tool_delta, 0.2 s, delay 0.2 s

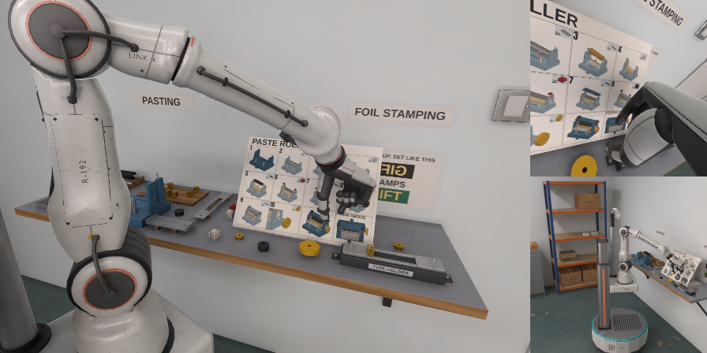R 192 334 693, -4 99 17, 82 -7 57, 22, tips 22 36 176, 22 97 178, 9 62 105, -14 57 94, -30 56 84. Base. Camera 452, 1 33 95, 100 -2 0

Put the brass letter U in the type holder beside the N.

R545486497495506527499t500500500i500499500m500500500r500500500l500500500 B500500500
